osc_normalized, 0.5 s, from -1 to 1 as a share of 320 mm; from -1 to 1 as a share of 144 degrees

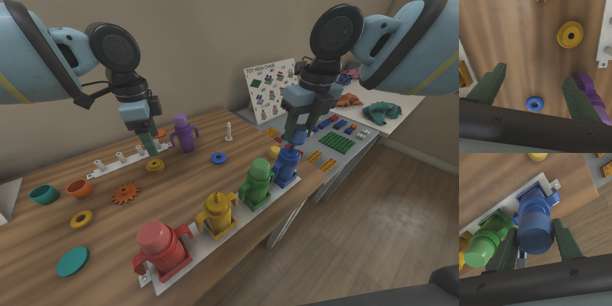R 508 -225 1052, 2 -1 -100, 17 -98 2, 47. L 551 154 1030, 0 0 -100, 98 19 0, 78. Base. Head -7 43. Camera 206 -10 1287, 73 -9 -68, -12 -99 0

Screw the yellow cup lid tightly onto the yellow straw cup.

[0.000, 0.000, 0.000, 0.000, 0.000, 0.000, 0.22, 0.163, 0.149, -0.256, -0.003, 0.000, 0.227, -0.41, 0.000, 0.000, 0.000, 0.000, 0.000]
